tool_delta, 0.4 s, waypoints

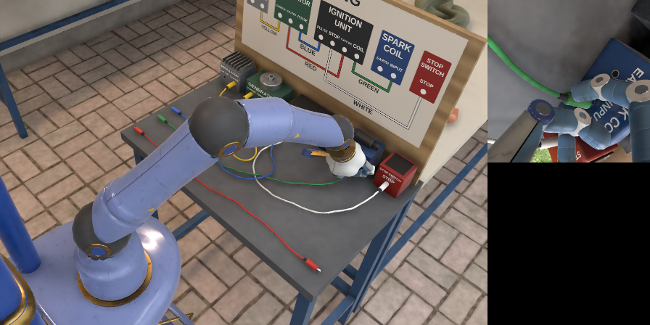R 320 886 802, 37 86 34, 62 -50 60, 20, tips 0 29 103, 12 5 133, -12 4 133. Base. Camera 910, 4 73 68, 100 -5 0

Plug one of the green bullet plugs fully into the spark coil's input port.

R500504499494500500485t500500499i494499497m506500497 B500500500
